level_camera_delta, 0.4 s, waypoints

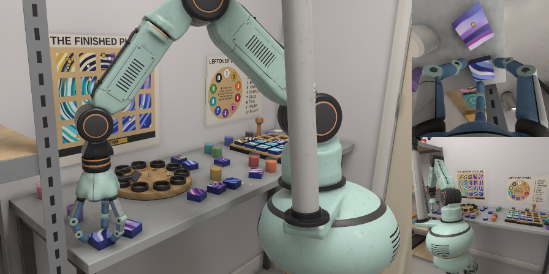R -227 418 746, 1 100 0, 6 0 -100, 57, tips 0 -36 147, 32 18 147, -32 18 147. Base. Camera 1297, 1 25 97, 100 -2 0

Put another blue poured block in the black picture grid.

R501504500500500500477t500509499i491494498m509494498
